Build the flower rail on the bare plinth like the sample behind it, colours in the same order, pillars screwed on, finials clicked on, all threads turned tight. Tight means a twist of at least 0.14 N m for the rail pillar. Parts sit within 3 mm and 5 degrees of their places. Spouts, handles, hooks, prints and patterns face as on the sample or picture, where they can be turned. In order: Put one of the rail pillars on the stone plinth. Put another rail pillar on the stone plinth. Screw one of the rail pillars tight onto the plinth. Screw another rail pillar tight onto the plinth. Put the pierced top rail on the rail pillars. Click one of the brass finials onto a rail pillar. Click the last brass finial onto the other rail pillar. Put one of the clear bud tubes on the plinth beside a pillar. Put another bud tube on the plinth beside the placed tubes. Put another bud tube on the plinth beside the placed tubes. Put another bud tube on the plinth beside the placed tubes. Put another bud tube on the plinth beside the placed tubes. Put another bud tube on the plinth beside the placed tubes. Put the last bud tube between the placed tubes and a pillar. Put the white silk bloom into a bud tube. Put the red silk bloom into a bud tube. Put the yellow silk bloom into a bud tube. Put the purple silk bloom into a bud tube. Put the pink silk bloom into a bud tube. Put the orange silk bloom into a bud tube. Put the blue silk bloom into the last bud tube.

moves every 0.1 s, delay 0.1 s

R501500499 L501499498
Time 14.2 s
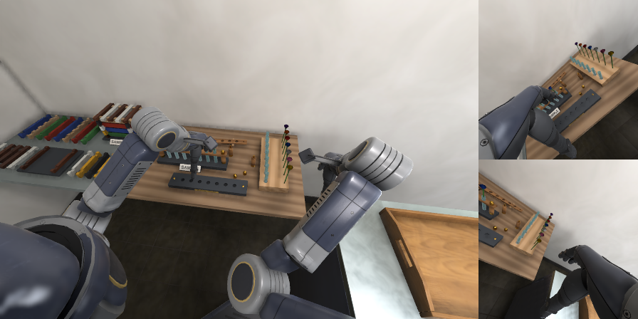C547 R563605329500600500527500596096t515488623i521606624m504606625r487607622l472604602e512602267 L473606350500600500473500404096t515512623i521394624m504394625r487393622l472396602e412602296

R501499499
R501496502502500500500
R502492507504499500500e505501505
R502487512505498499500e510502508
R502482517507498498500e512502510
R503477521509498498500e515502512
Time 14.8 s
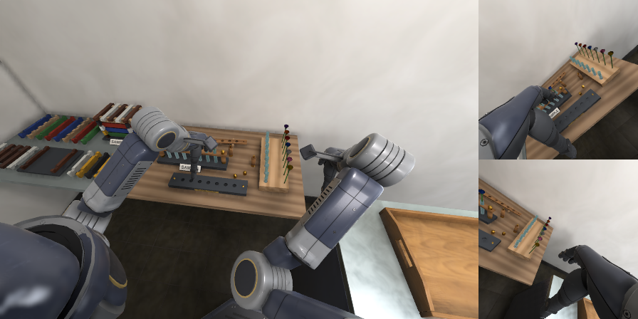C547 R563601333501600506525494597096t515488623i521606624m504606625r487607622l472604602e516603270 L473605350500600500473500404096t515512623i521394624m504394625r487393622l472396602e412602296

R503474524511497498500e519502515
R502471526512496498500e523503516
R501469527512495497500e527503516
R500469527511494496500e530503516 L501499499
R498471526511493496500e534503515
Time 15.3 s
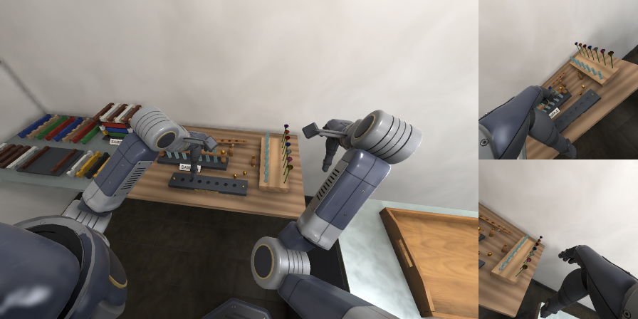C547 R564585349505596526517474595096t515488623i521606624m504606625r487607622l472604602e529604278 L473605350500600500473500404096t515512623i521394624m504394625r487393622l472396602e412602296

R497475525510492496500e537503513
R496480523507492495500e539503511
R496487521505492495500e542503509
R496496519503492496500e543503506
R497505517500492497500e544503502
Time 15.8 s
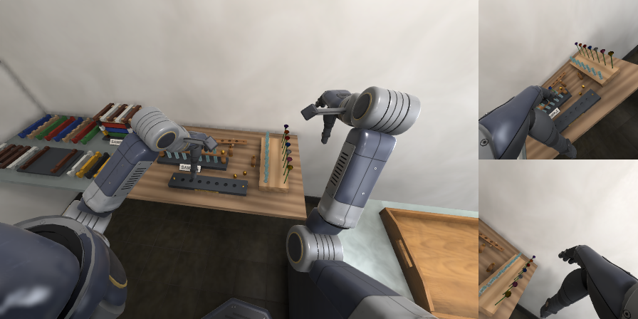C547 R561574363509592539500461592096t515488623i521606624m504606625r487607622l472604602e550605284 L473605350500600500473500404096t515512623i521394624m504394625r487393622l472396602e411602296

R499514514497493498500e544502499
R503522510495494499500e543501496
R506530507492495500500e541501493
R509535504491496500500e539501491
R511538500490498501500e536501489
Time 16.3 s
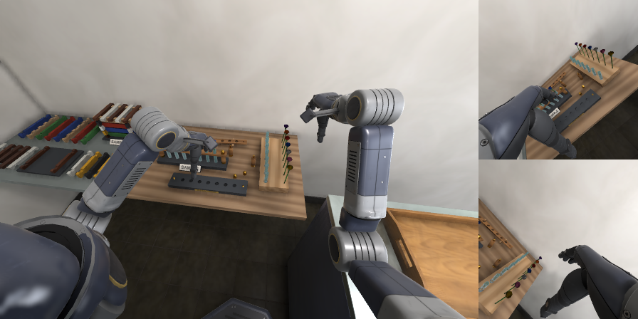C547 R562586369508595530488471595096t515488623i521606624m504606625r487607622l472604602e573606282 L473605350500600500473500404096t515512623i521394624m504394625r487393622l472396602e411602295

R513540497489499502500e533500487
R515539494489500503500e530499487
R516537492490501504500e526500487
R515534491491502503500e522499488
R514530490492503503500e518499489
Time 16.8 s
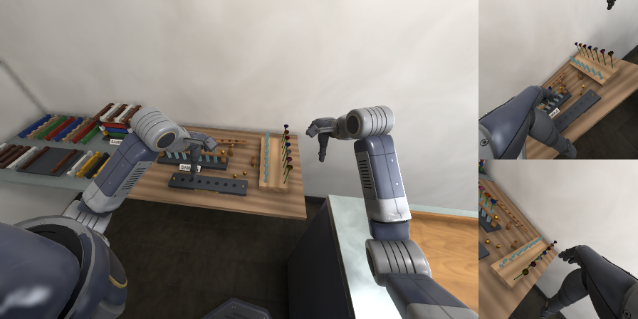C547 R568606367504599513488488599096t515488623i521606624m504606625r487607622l472604602e586606276 L473605350500600500473500404096t515512623i521394624m504394625r487393622l472396602e411602295

R512524490493502503500e514499491
R509518492495502502500e510499494
R506511495496501501500e506498496
R503506496e503498499
R501501498
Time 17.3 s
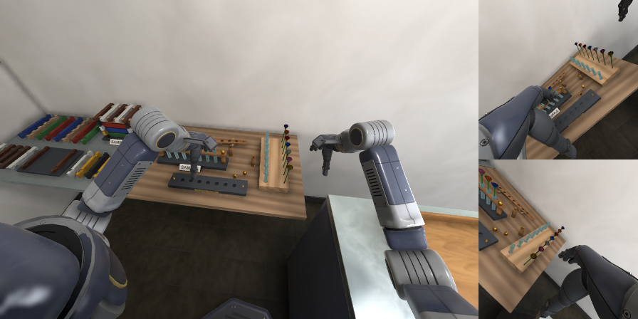C547 R574619363500600500493500600096t515488623i521606624m504606625r487607622l472604602e593605271 L473605350500600500473500404096t515512623i521394624m504394625r487393622l472396602e411602296

hold
hold
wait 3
R500498498
R500498497
hold
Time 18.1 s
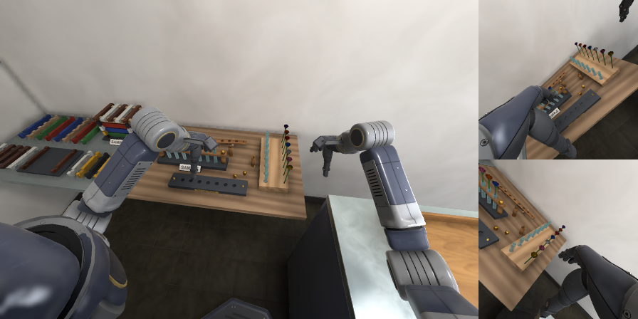C547 R574619363500600500492500600096t515488623i521606624m504606625r487607622l472604602e594605271 L473606350500600500473500404096t515512623i521394624m504394625r487393622l472396602e411602295

hold
hold
Re503497500
Re512491499
Re520485498
Re522482498
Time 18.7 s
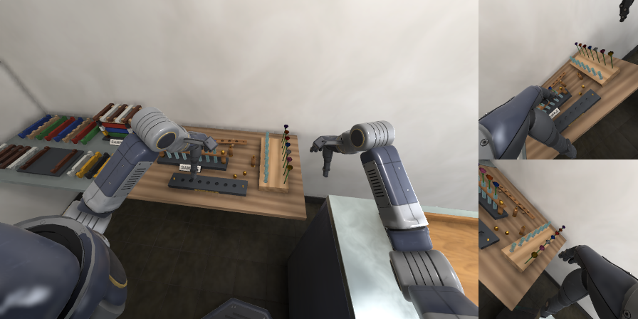C547 R574619362500600500492500600096t515488623i521606624m504606625r487607622l472604602e596604270 L473606350500600500473500404096t515512623i521394624m504394625r487393622l472396602e411602295

R500499499e522480498
Re521478498
Re519477498
Re517476499
Re511483500
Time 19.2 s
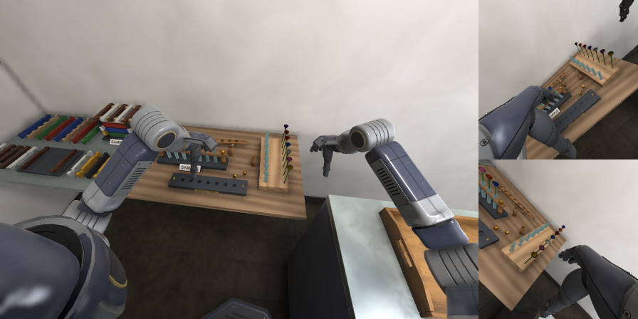C547 R574619362500600500492500600096t515488623i521606624m504606625r487607622l472604602e607593269 L473605350500600500473500404096t515512623i521394624m504394625r487393622l472396602e411602295

hold
hold
hold
B504504502
B513510505
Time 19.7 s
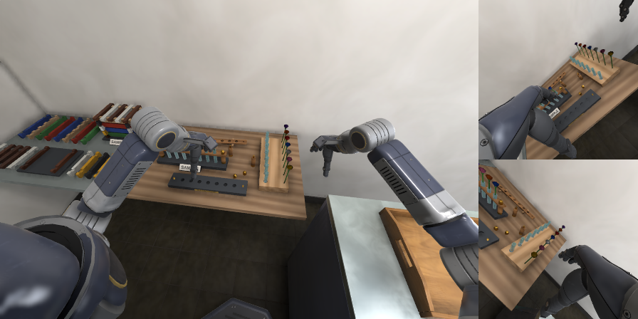C547 R574619362500600500492500600096t515488623i521606624m504606625r487607622l472604602e610589269 L473605350500600500473500404096t515512623i521394624m504394625r487393622l472396602e411602296

B523518509
B532526512
B539533515
B545537518
B548539519
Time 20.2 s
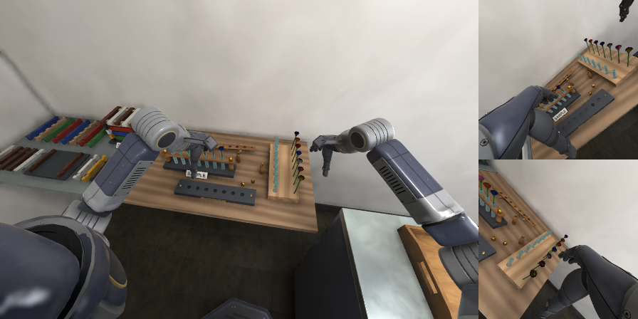C547 R574619363500600500492500600096t515488623i521606624m504606625r487607622l472604602e608589274 L473605350500600500473500404096t515512623i521394624m504394625r487393622l472396602e409602299

B549540519
B547540519
R501499497 B545537518
B540533516
B534528514
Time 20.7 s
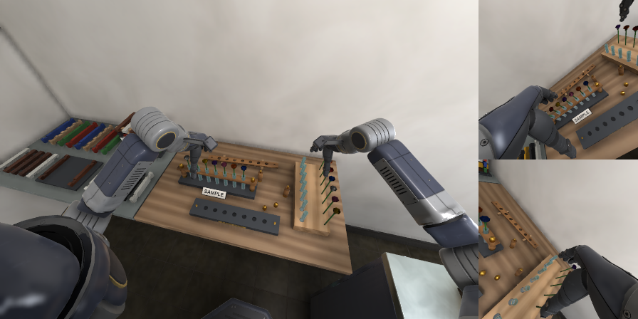C547 R574619362500600500492500600096t515488623i521606624m504606625r487607622l472604602e610589271 L473606349500600500473500404096t515512623i521394624m504394625r487393622l472396602e410602297

B526521511
B517513507
B507506503
hold
hold
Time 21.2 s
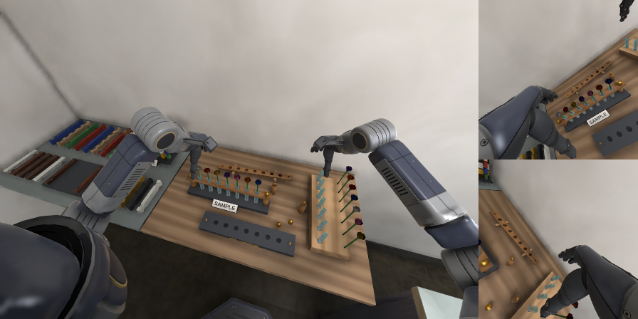C547 R575619361501600499492501600096t515488623i521606624m504606625r487607622l472604602e611589266 L473606348500600500473500404096t515512623i521394624m504394625r487393622l472396602e412602294

hold
hold
hold
hold
hold
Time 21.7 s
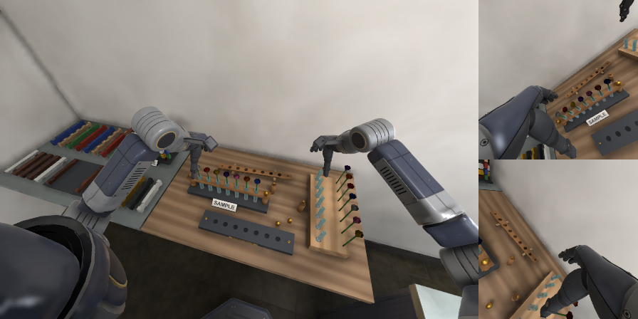C547 R574619363500600500492500600096t515488623i521606624m504606625r487607622l472604602e610589268 L473606350500600500473500404096t515512623i521394624m504394625r487393622l472396602e411602295

hold
hold
hold
R500503500e499503501 L500503500e501503501
R499509500e499509501 L500510500e501509501
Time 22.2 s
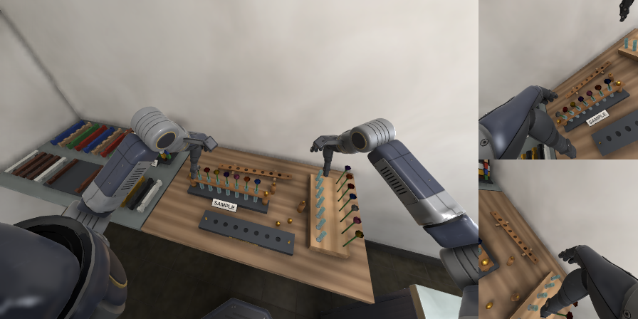C547 R574619363500600500492500600096t515488623i521606624m504606625r487607622l472604602e610589269 L473605350500600500473500404096t515512623i521394624m504394625r487393622l472396602e411603296

R500516499e499517501 L500517499e500516501
R500522498e499522500 L500522498e500522499
R500525498e499523500 L500525498e501524498
R500524499e499522500 L500524499e501523499
R500521499e499521501 L500520499e501521501
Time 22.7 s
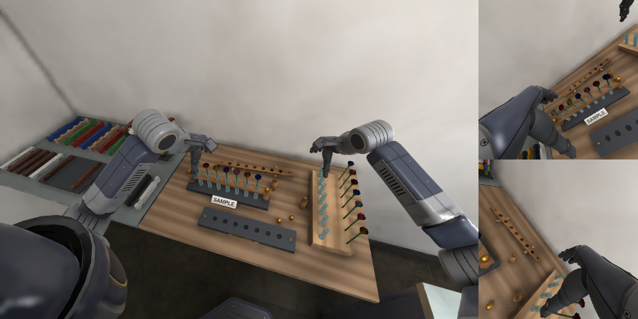C547 R574620362500600500492500600096t515488623i521606624m504606625r487607622l472604602e610591268 L473607350500600500473500404096t515512623i521394624m504394625r487393622l472396602e411604294

R500519499e499520501 L500518499e501520502
R500519499e499520501 L500520498e501520501
R500520499e499520501 L500521498e500521500
R500519499e500520501 L500519499e500520501
R500519499e500520501 L500519499e500519502
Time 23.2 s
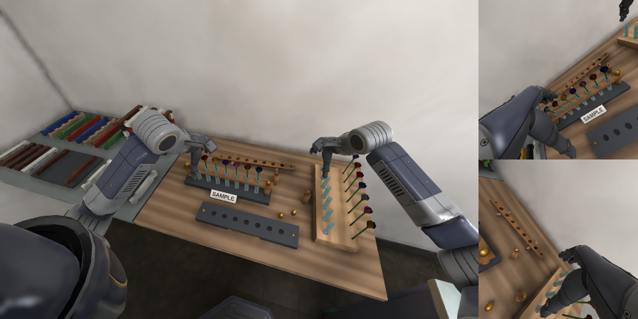C547 R574621363500600500492500600096t515488623i521606624m504606625r487607622l472604602e610590268 L473607350500600500473500404096t515512623i521394624m504394625r487393622l472396602e411603294

R500518499e500520501 L500518499e500519503
R500513499e500517502 L500514499e500516505
R500506498 L500506499e500509505
R500501498 L500501499e501502502
hold
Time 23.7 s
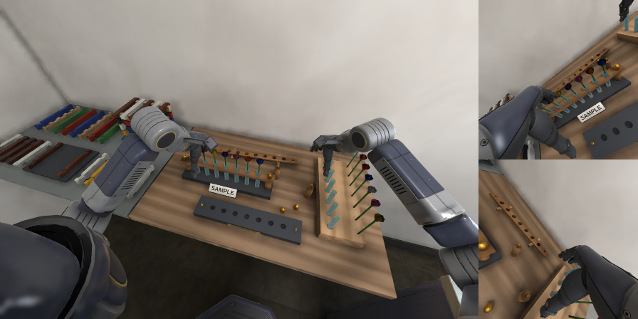C547 R574618362500600500492500600096t515488623i521606624m504606625r487607622l472604602e610588269 L473605350500600500473500404096t515512623i521394624m504394625r487393622l472396602e411602296

hold
hold
hold
R500499499 L500499499
Re500503503 Le500501506
Re501506504 Le500503509
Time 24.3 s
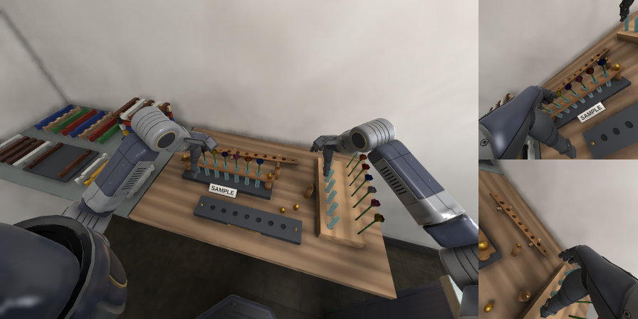C547 R574618362500600500492500600096t515488623i521606624m504606625r487607622l472604602e611589269 L473605350500600500473500404096t515512623i521394624m504394625r487393622l472396602e411602296

Re501507505 Le500504511
R500499500e501506504 Le500504510
Re500505504 L500500499e501504508
R500499499 Le501502505
hold
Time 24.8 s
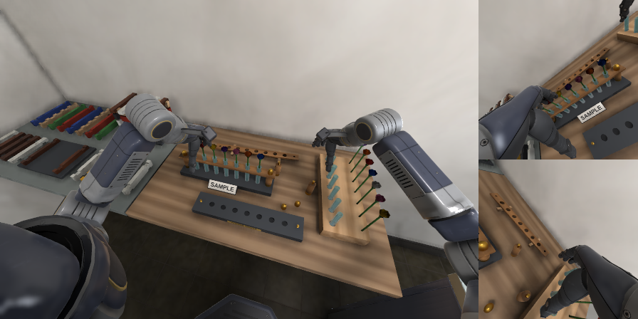C547 R574612363500600500492500600096t515488623i521606624m504606625r487607622l472604602e611585270 L473598350500600500473500404096t515512623i521394624m504394625r487393622l472396602e411597300

hold
hold
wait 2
Ri501500500r500494501l500499500
Ri502500500m501500500r500467498l502482507
Rm502500500r502439474l505451500
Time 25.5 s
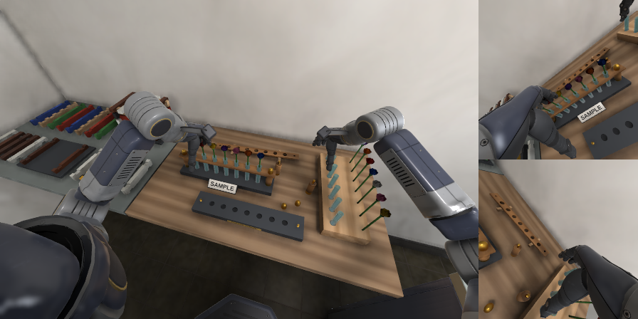C547 R574611363500600500492500600096t515488623i522605624m504606625r487602622l472603603e611585270 L473598350500600500473500404096t515512623i521394624m504394625r487393622l472396602e411597301

Ri502500500m502500500r502446453l507438474
Rr504472453l505458454
Rr502494474l503487462
Rr500499492l501500483
Rr500500494l501500494
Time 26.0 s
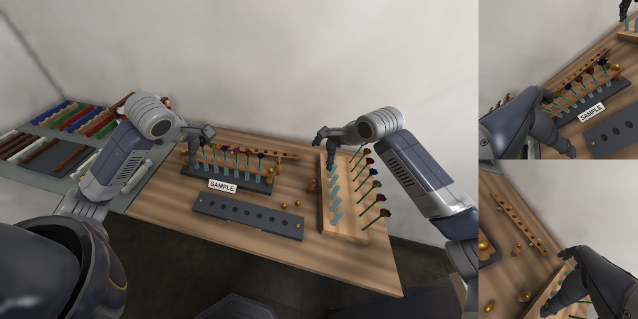C547 R574611363500600500492500600096t515488623i524605624m506606625r490540571l478539564e611585270 L473598350500600500473500404096t515512623i521394624m504394625r487393622l472396602e411597301

Rl500500496
Rl500500498 Li501500500r500507501l500501500
Rl500500499 Li502500500m501500500r500533498l502518507
Lm502500500r502561474l505549500
Li502500500r502554453l507562474
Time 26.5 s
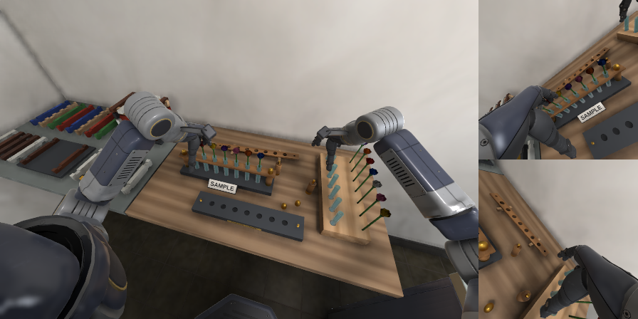C547 R574611363500600500492500600096t515488623i524605624m506606625r490540566l479539560e611585270 L473598350500600500473500404096t515512623i523395624m505394625r487417621l473408607e411597301

Lr504528453l505542454
Lr502506474l503513462
Lr500501491l501500483
Lr500500495l501500494
Re496505501 Ll500500496
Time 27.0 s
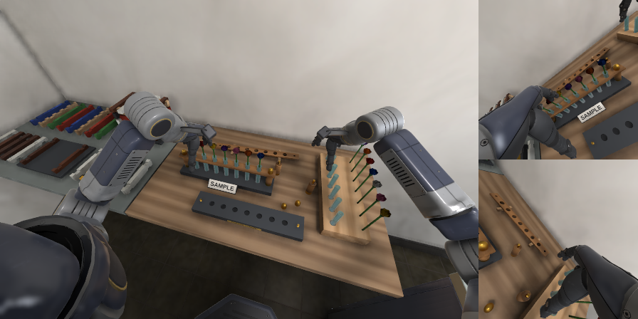C547 R574611363500600500492500600096t515488623i524605624m506606625r490540566l479539560e611585270 L473598350500600500473500404096t515512623i524395624m506394625r490460570l479461563e411597301

Re490515502 Lr500500498l500500498
Re484521504 Lr500500499l500500499
Re481522505
Re480521505
Re480519505
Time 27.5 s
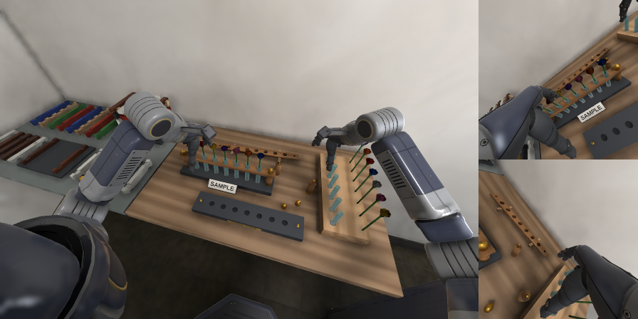C547 R574611363500600500492500600096t515488623i524605624m506606625r490540566l479539560e603595272 L473598350500600500473500404096t515512623i524395624m506394625r490460566l479461560e411597300

Re484514504
hold
hold
hold
R499509493t500508501i500489501m500492500 L511499502t500492501i500511501m500508500
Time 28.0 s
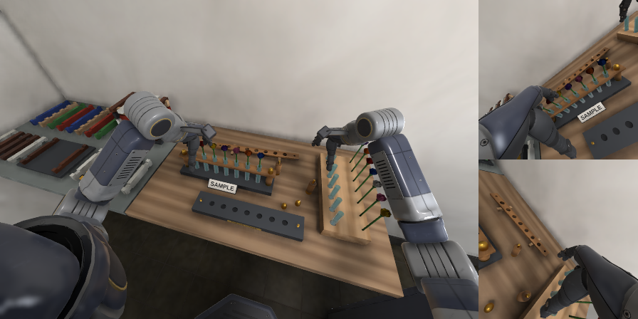C547 R574611363500600500492500600096t515488623i524605624m506606625r490540566l479539560e599598273 L473598350500600500473500404096t515512623i524395624m506394625r490460566l479461560e411597301

R497520487t500512501i500485501m500488500 L523499506500499500500t500488501i500515501m500512500
R496528482t500513501i500487500m500488500 L535498510t500487501i500513500m500512500
R496531480t500512500i500489500m500488500 L544497513500498500500t500488500i500511500m500512500
R496528483t500513500i500488500m500488500 L550496514501497500500t500487500i500512500m500512500e535482532
R498520487t500512500i500488500m500488500 L553496514501497500500t500488500i500512500m500512500e539481530
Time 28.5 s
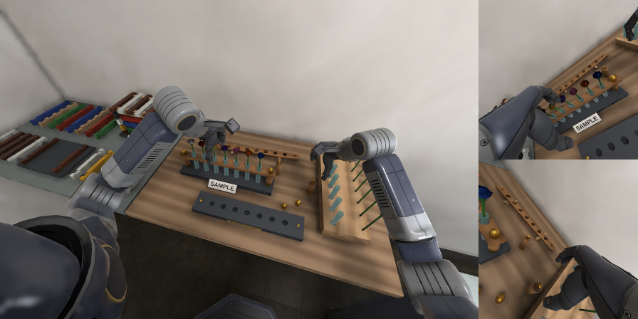C547 R572624355500600500492500600068t515505624i524586625m506590625r490540566l479539560e597609263 L490597355500600499475499403068t515495624i524414625m506411625r490460566l479461560e424591315

R499510493t500512500i500488500m500488500 L553498515500497500500t500488500i500512500m500512500e542483526
Rt500510500i500495500m500489500 L553501516500496500500t500490500i500505500m500511500e544486521
Rt500502500i500496500m500495500 L552505517501496499500t500498500i500504500m500505500e544488516
Rt500502500m500496500 L551510517501496499500t500498500m500504500e543491511
Rt500503499i500497499m500498499 L548517517501496500500t500497499i500503499m500502499e541495506
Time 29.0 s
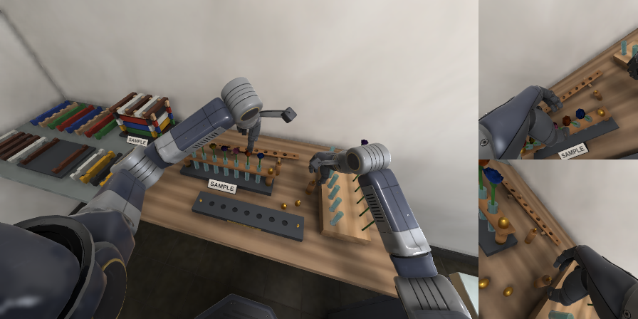C547 R572628353500600500492500600040t515519624i524574625m506574625r490540566l479539560e596611260 L516598363500600499481499402040t515481624i524426625m506426625r490460566l479461560e443584324

Rt501518496i499491498m500491497r500501498l500501498 L544523518501496500500t501482496i499509498m500509497r500499498l500499498e539498502
Rt500504500i500498500m500498500r500501500l500501500 L538532517501497499500t500496500i500502500m500502500r500499500l500499500e533502499
Rt501513497i499494499m500493498r500500499l500500499 L531540516501497499500t501487497i499506499m500506498r500500498l500500499
Rt499492502i500505501m500504502r500500501l500500501 L522543514t499508502i500495501m501496502r500500501l500501501
L513541510500498500500
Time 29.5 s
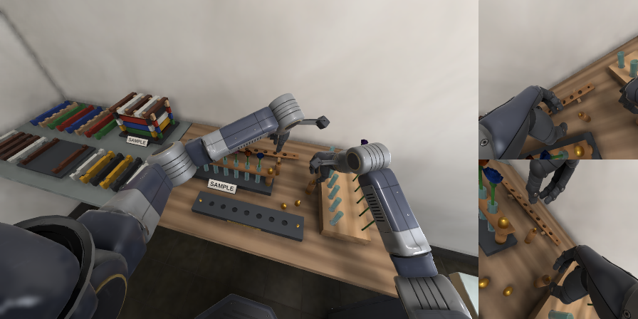C547 R572628353500600500492500600021t516531622i523566624m506567623r490541565l478539559e596611260 L540615374500600500488500401021t516469622i523434624m506433623r490460565l479461559e465585324

Rr500500501 L505533506
L501523503501499499500m500498500
L499512501
hold
hold
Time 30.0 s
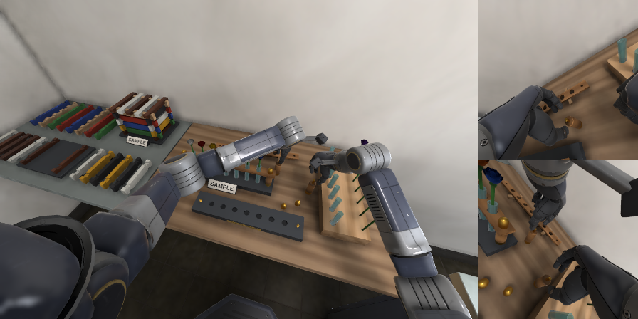C547 R572628353500600500492500600036t514521625i523572625m506572626r490540566l478540559e596611260 L543628377500600500490500401036t514479625i523428625m507428625r490460566l478461560e467589322

hold
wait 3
L498499498
R498500499
hold
hold
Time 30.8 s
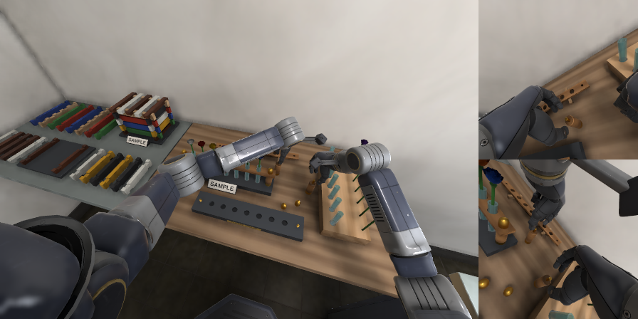C547 R571628353500600500492500600036t514521625i523572625m506572626r490540566l478540559e596611260 L543628376500600500490500401036t514479625i523428625m507428625r490460566l478461560e467589322

hold
R500504499 L499504500
R499509499 L499509500
R499515499 L499515499
R499518499501501501500 L499518499
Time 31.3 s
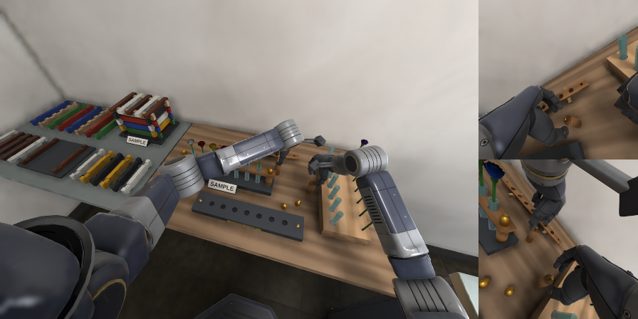C547 R571632353500600500492500600036t514521625i523572625m506572626r490540566l478540559e595613259 L543632377500600500490500401036t514479625i523428625m507428625r490460566l478461560e466591321

R499518499 L499519499e501504498
R499516499500500500500t501506500i500496500m500495500 L499517499t501495500i500504500m500504500
R500512499m500494500 L499512500500500500500t501494500m500505500
R500508499t500506500i500495500m500494500 L500508499t500494500i500505500m500505500
Rt500505500i500495500m500494500 Lt500495500i500505500m500505500
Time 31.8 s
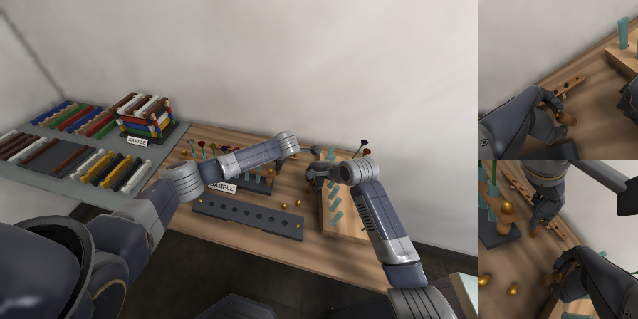C547 R571640353500600500493500600027t515526625i523568625m506567626r490540566l478540559e593616256 L543640377500600500490500401028t515474625i523432625m507432625r490460566l478461560e466593320

Rt500505500i500495500m500494500 L499500499t500495500i500505500m500505500
R499499499t500502500i500495500m500494500 Lt500495500i500505500m500505500
Rt500499500i500495500m500499499 Lt500501500i501500500m500505500
Rt500506498i500499499m500497498 Lt500495498i500502499m500502499
Rt501514496i499498498m500495497r500500498l501500498 Lt501488496i499505498m499503498r500500498l501499498
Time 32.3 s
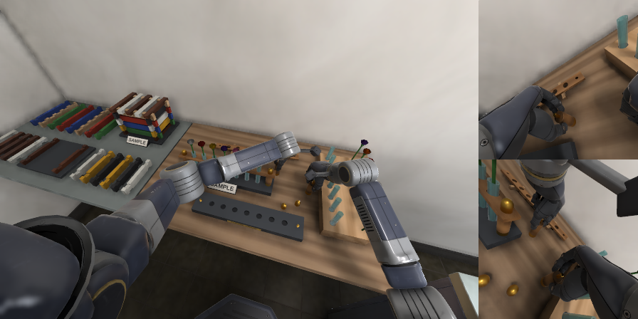C547 R571640353500600500493500600020t515528625i524562626m506562625r490540566l478540559e592616256 L543640377500600500490500401020t515472625i524436625m507437626r490460566l478461560e467593320

R499498499t501516496i499497499m500494498r500500497 L499498499r500500497
R497490497t501513497i499495499r500500497l501500497 L499489498t501488497i499506499m500505498l501500497
R493481493r500500497 L500478497i499507498r500500497l501500497
R485478483i499493498m500492497r500500497l500500498 L500467494t501488497r500500497
R477479472t501513496r500500497l500500498e499504494 L500459491t501487497m500506498r500500497l500500498
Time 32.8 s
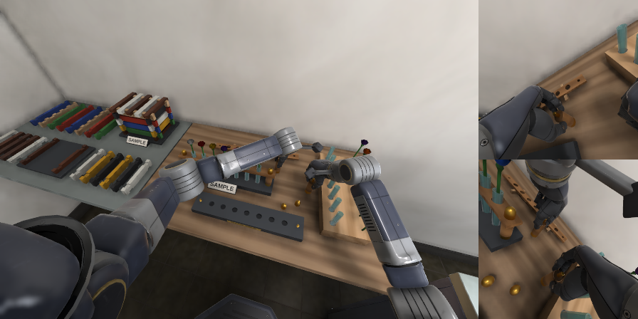C547 R568634349499600500493500600018t515530624i523563625m506563626r490540562l479540556e592616256 L543632376500600500490500401018t515470624i524436625m507437625r490460562l479461556e466591321

R473482463t501515495m500491496r500500497l500500498e497508489 L498453486t501485496i499508498m499507497r500500497l500500498
R472486458t501517495i499492498l500501498 L496451481t501484495l500500498e499481509
R473490455m499490496r500501497l500501498 L493453477t501484495r500499497l500499498e497482508
R475492454l500501498 L490456474i498509497m500507497l500499498e496485506
R480494458i499492497l500501498 L484461470
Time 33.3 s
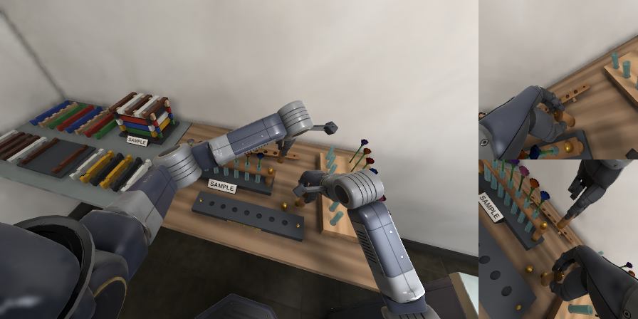C547 R554627327500600501493499600017t515531624i524563625m506562626r490541557l478541552e587623246 L541607365500600500490500401017t515469624i524436625m506437625r491459558l479460552e464582325

R486497464m500491496r499501499 L478467467r499499499l500499499
R494500475 L470477466
R500501484 L463487466e475506499
Rt502517495r500502499 L458498469r500499499l500499499e465505498
R500500497 L455507474e454498498
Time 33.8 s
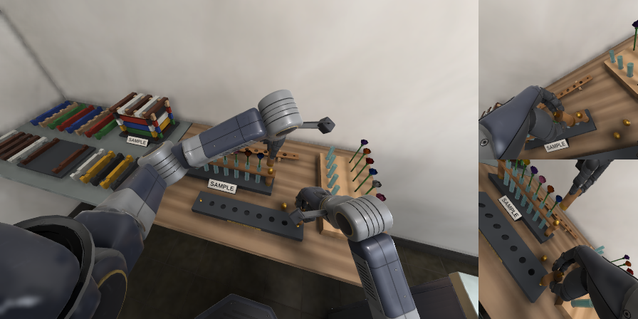C547 R551627316499600500493499600017t515530624i524562625m506562625r490542556l478542551e582627238 L524597348500600501490501401017t515469624i524436625m506437625r490458557l478459551e452583326

R499500499 L454514478e446492495
L453518482e441488490
L454520485e439484485
L454522488e441491477
L454524491e446505468
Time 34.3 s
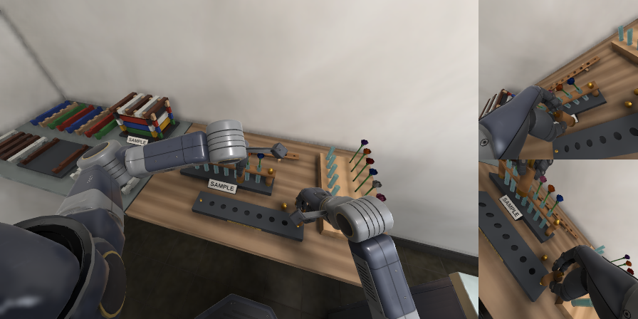C547 R551627315500600500493500600017t515530624i524562625m506562625r490543556l478542551e582627238 L501605340500600501490501401017t515469624i524436625m506437625r490458556l478458551e427578321

L455525494e450514460
L455526497e453515453
L456525499e460519447
L460523501e469518448
L467521502e477512455
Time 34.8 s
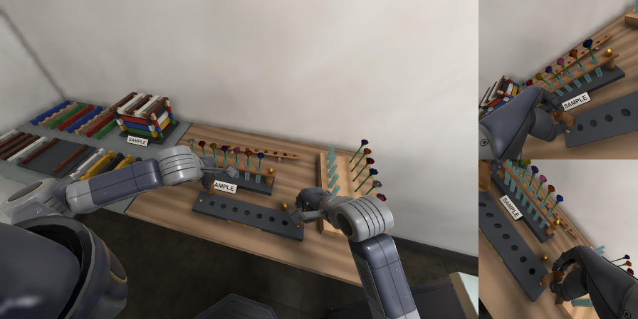C547 R551627316500600500493500600017t515530624i524562625m506562625r490543556l478542551e582627239 L475620338500600500489500401017t515469624i524436625m506437625r490458556l478458551e398587293

L476517502e484505467
L484512502
L492506501
hold
hold
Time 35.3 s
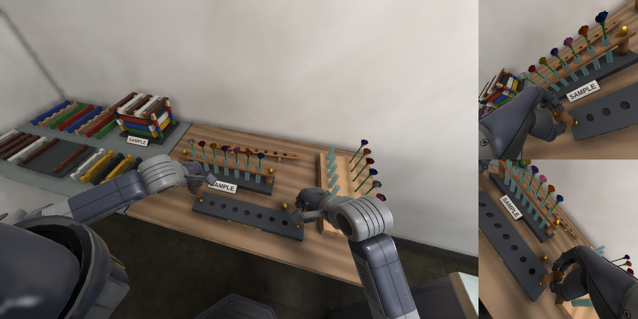C547 R551627316500600500493500600017t515530624i524562625m506562625r490543556l478542551e582627239 L467626340500600500490500401017t515469624i524436625m506437625r490458556l478458551e393588282

Rt503518495
hold
hold
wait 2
R501499499 L501500499
hold
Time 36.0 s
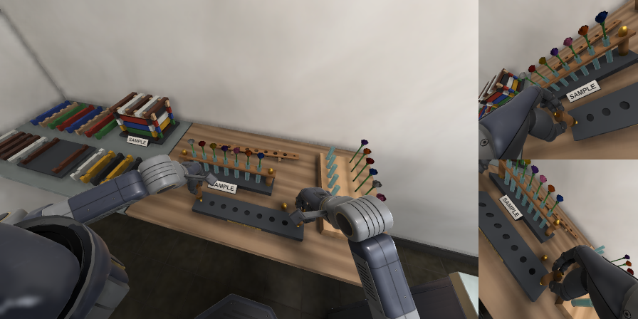C547 R551627316500600500493500600017t516531625i524563625m506562625r490543556l478542551e582627239 L467626339500600500490500401017t515469624i524436625m506437625r490458556l478458551e393588282

L501499499
hold
hold
R501503498 L501503499
R502507498 L501508500
R502508498 L501509500
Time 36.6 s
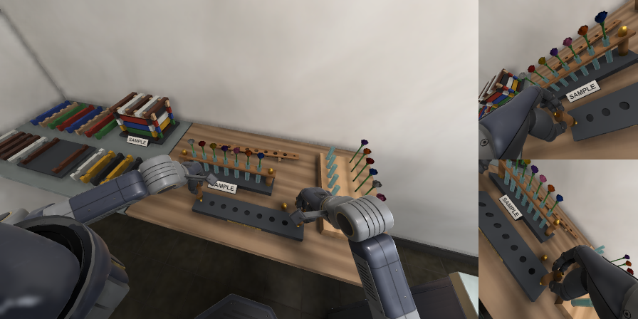C547 R552628315500600500493500600017t516531625i524563625m506562625r490543556l478542551e581628237 L468628340500600500490500401017t515469624i524436625m506437625r490458556l478458551e393589282

R501508498 L500508500
R501507498 L500506499
R501505499 L500505499
R500504499 L501504499
R500504499 L500503499
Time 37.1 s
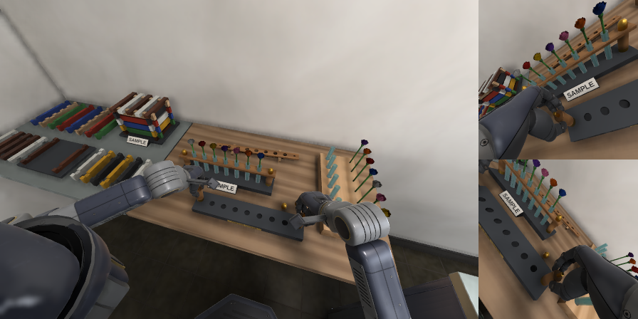C547 R552631315500600500493500600017t516531625i524563625m506562625r490543556l478542551e578629233 L468632340500600500490500401017t515469624i524436625m506437625r490458556l478458551e394591281

R500503499t501517494m499492497 L500502498
R500502499 L500502498
hold
hold
hold
